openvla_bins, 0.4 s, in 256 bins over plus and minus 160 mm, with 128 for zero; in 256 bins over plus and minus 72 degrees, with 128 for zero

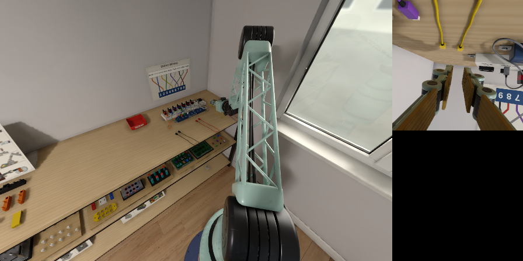R 161 -270 1299, -32 -34 88, -94 23 -26, 20. Base. Camera 751, 0 -73 -68

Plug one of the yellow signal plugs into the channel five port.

128 132 135 128 129 129 28 128 128 128
